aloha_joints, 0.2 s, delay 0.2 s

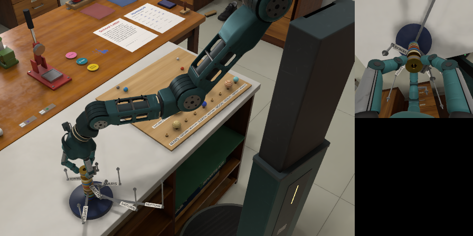R joints -71 32 62 -11 -56 -164, 275 508 175, 0 0 -100, -54 -84 0, 30, tips 0 -23 152, 20 12 152, -20 12 152. Torso joints 835. Base. Camera -528 790 1167, 56 -46 -69, -62 -78 2
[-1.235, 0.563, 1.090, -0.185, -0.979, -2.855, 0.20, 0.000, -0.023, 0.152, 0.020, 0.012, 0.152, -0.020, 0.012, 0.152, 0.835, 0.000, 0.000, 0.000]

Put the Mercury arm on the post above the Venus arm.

[-1.234, 0.563, 1.035, -0.191, -0.921, -2.843, 0.10, 0.000, -0.008, 0.145, 0.000, 0.001, 0.141, -0.001, 0.001, 0.141, 0.835, 0.000, 0.000, 0.000]
